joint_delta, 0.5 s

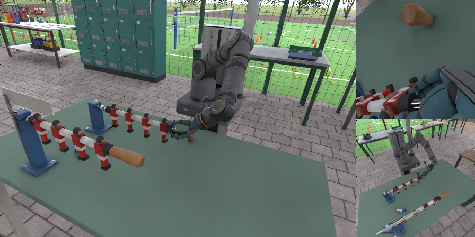R joints -63 49 -43 97 -19 61 -74, 460 36 124, 31 -95 -6, -17 0 -98, 27, tips 13 18 105, 17 59 105, 3 56 105. Torso joints 540. Base. Camera 1080 378 560, -78 -40 -48, -47 88 3

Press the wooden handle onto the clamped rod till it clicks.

R501462506517520497498527t500487500i500514500m500516500 B500500500
